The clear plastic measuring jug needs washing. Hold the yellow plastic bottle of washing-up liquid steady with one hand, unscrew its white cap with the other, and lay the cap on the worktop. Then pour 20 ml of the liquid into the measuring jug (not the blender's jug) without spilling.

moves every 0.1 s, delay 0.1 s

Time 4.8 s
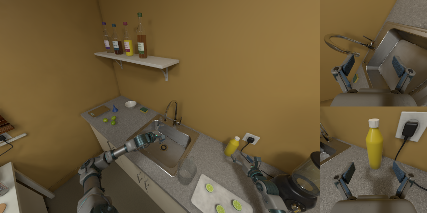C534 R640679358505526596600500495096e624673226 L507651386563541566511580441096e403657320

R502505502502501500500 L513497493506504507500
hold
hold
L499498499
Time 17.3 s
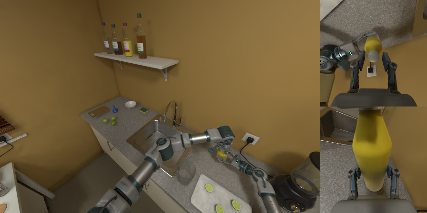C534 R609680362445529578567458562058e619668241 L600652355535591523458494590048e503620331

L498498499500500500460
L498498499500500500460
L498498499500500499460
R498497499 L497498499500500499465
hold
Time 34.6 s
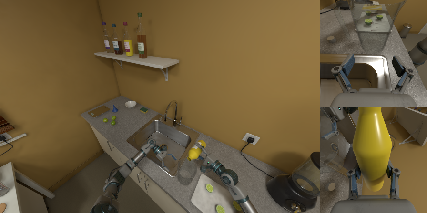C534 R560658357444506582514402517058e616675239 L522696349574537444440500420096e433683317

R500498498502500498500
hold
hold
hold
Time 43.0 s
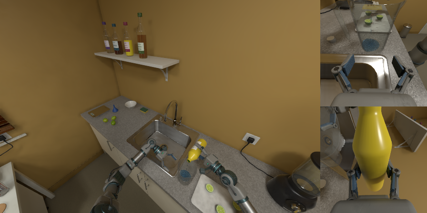C534 R560658357444502583504400505058e617675239 L522696349574537444440500420096e433683317

hold
hold
hold
hold
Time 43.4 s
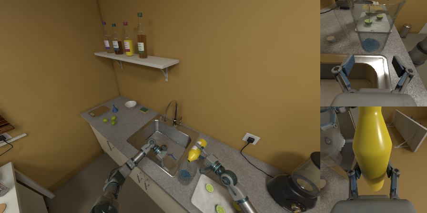C534 R560658357444502583504400505058e617675239 L522696349574537444440500420096e433683317

hold
hold
hold
hold
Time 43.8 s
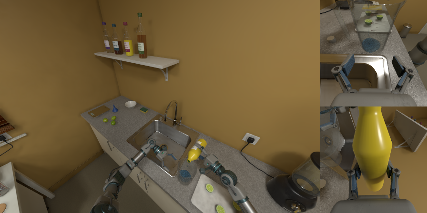C534 R560658357444502583504400505058e617675239 L522696349574537444440500420096e433683317

R499498498499500501500
R499498497495500505500
R499498497490500510500
R499499497487500512500
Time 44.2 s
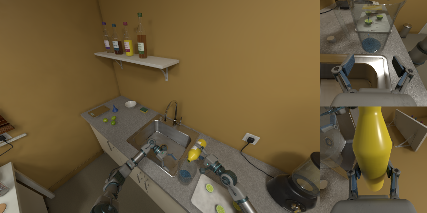C534 R560658357444503583507401509058e617675239 L522696349574537444440500420096e433683317

R499498497488500511500
R499498497493500506500
R499498497498500502500
hold
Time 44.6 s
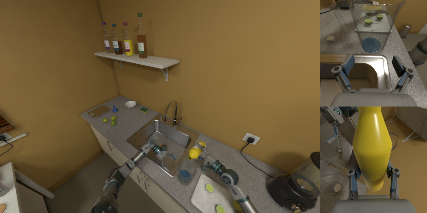C534 R559659357443509582521406525058e617674239 L522696349574537444440500420096e433683317

hold
hold
hold
hold
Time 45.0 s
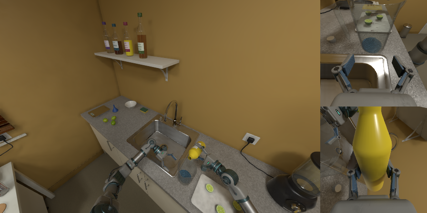C534 R559659357443509582522406525058e617675239 L522696349574537444440500420096e433683317

hold
hold
hold
hold
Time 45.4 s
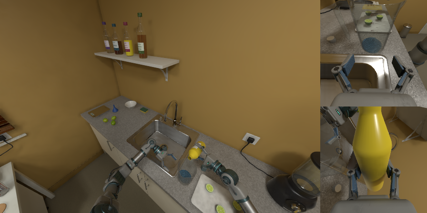C534 R559659357443509582522406525058e617675239 L522696349574537444440500420096e433683317

R499498498498500501500 L499494500501500501500
R500498498497500503500 L497489501502500502500
R503496498495501506500 L493481504503500503500
R508496499494503508500 L491474506504500505500
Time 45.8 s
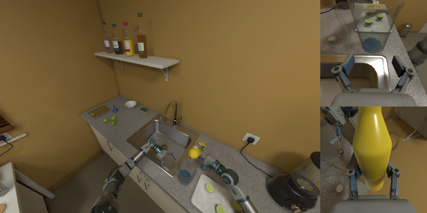C534 R559659357443510581524407528058e616674239 L522694350573539444440500420096e432682317

R517496502493505510500 L489466508505500506500
R526496505493507513500 L487464508506500507500
R535496508494509513500 L488466508506500507500
R541496510495510513500 L490471507505501506500
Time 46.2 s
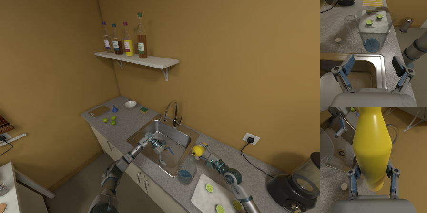C534 R566658358447510584540416536058e617675238 L517682354569549448440500420096e428675323

R542496511496511513500 L493479504503501504500
R542497511495511513500 L496486502501500503500
R541497511495511513500 L498492500
R541497511495511513500
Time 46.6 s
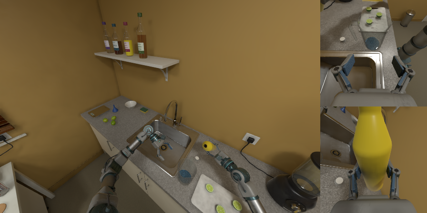C534 R584657364458508591561429535058e617674238 L513672356565557450439500420096e427669327

R540500510495511513500
R538503510496511513500
R536508509496511513500
R535512509495511513500
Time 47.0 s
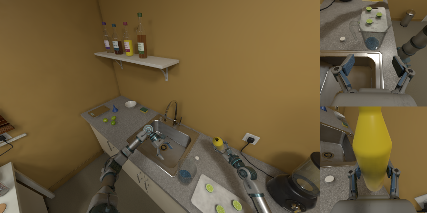C534 R602659370472509596579446528058e617673240 L513672356565557450440499420096e427669327

R535515509495511513500
R534515508495511513500
R533516508495511513500
R534515508495511513500 L500498498501500500500
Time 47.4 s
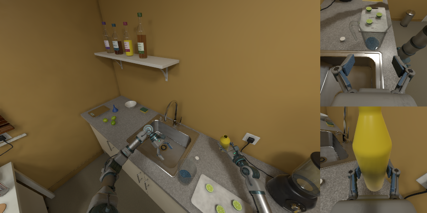C534 R617666375485513598592466518058e615674243 L513672356565557450439499420096e427669327

R534516509495511513500
R533515508495511512500
R530517507495510512500
R527518506495509511500
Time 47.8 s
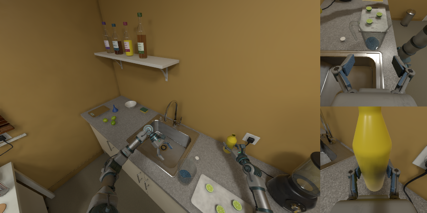C534 R632674380498519598599486505058e612672249 L513672356565557450440500420096e427669327

R520519504496507508500
R513518502498505505500
R505516500
R501512499500501500500
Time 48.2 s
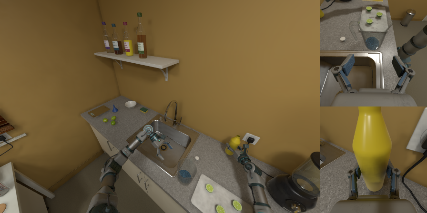C534 R642683382505525597600499495058e610669254 L513672356565557450440500420096e426669327

R499507498
R499502498
R499499498
hold
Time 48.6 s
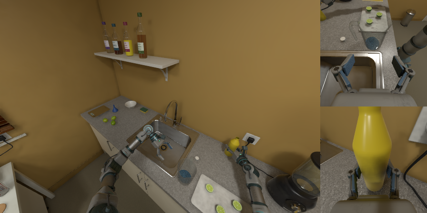C534 R642688383506525597600499494058e608669256 L513672356565557450439500420096e426669327

hold
hold
hold
R499496497
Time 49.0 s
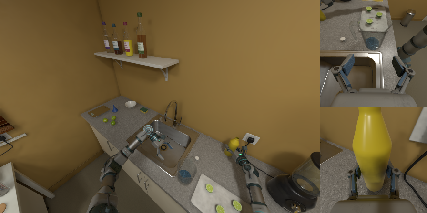C534 R642688383506525597600499494058e608669256 L513672356565557450439500420096e427669327

R498496496
hold
hold
R499496498
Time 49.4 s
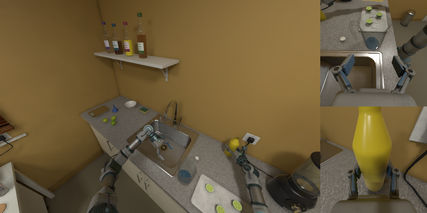C534 R642688383506525597600499494058e609670255 L513672356565557450439500420096e427669327

hold
R499497498500500500538
hold
hold
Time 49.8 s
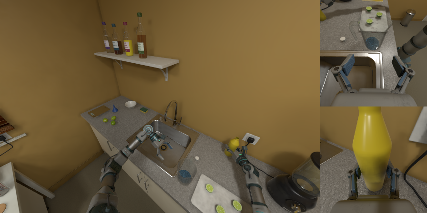C534 R642688383506525597600499494058e609670255 L513672356565557450439500420096e427669327

hold
hold
hold
R499498495
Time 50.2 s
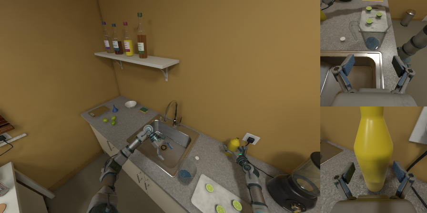C534 R642688383506525597600499494096e609669256 L513672356565557450439500420096e427669327

R499496489
R498493480
R497491471
R497488466499500500500
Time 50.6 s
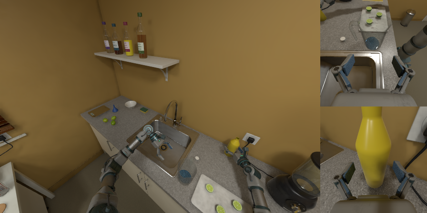C534 R642687379506525597600499494096e611672250 L513672356565557450439500420096e427669327

R497483464497500501500
R496478467493499501500e510504476
R497472470489499501500
R497469474487500502500
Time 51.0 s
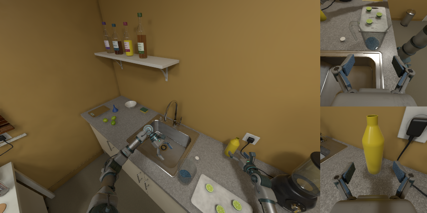C534 R641680365506531595600499494096e616676236 L513672356565557450439500420096e427669328

R498468475486500502500
R498472479487500501500
R499479485490499501500
R499488492494499501500
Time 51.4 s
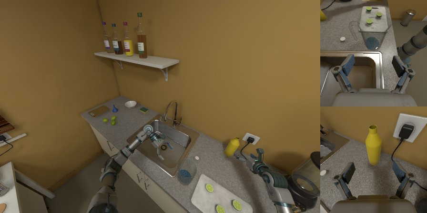C534 R640668354506549587600499493096e623670233 L513672356565557450439500420096e427669328

hold
hold
R500498499
hold
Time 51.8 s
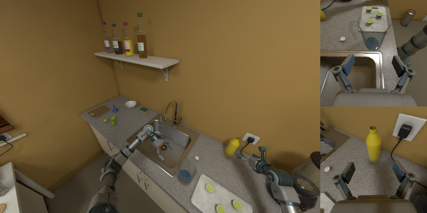C534 R640665352505553585600500494096e625667233 L513672356565557450439500420096e427669328

hold
hold
R500499500
hold
